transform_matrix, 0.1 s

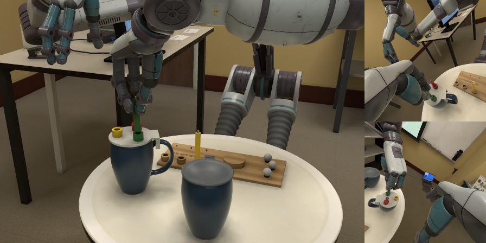R 646 -253 280, 0 0 -100, 100 0 0, 119, tips 21 -13 152, 30 130 154, 6 130 155. L 720 -76 206, -5 -5 -100, 44 90 -6, 0, tips 21 -49 153, 34 -70 155, 9 -69 154. Camera 1346 269 474, -85 -35 -40, -38 93 1
right matrix: 0.000 1.000 0.000 0.646 1.000 0.000 0.000 -0.253 0.000 0.000 -1.000 0.280; gripper: 0.119; thumb: 0.021 -0.013 0.152; index: 0.030 0.130 0.154; middle: 0.006 0.130 0.155
left matrix: -0.897 0.440 -0.051 0.720 0.442 0.896 -0.046 -0.076 0.025 -0.064 -0.998 0.206; gripper: 0.000; thumb: 0.021 -0.049 0.153; index: 0.034 -0.070 0.155; middle: 0.009 -0.069 0.154

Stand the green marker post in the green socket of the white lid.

left matrix: -0.896 0.439 -0.063 0.719 0.443 0.895 -0.061 -0.076 0.030 -0.083 -0.996 0.196; thumb: 0.022 -0.053 0.152; index: 0.034 -0.067 0.154; middle: 0.009 -0.067 0.154
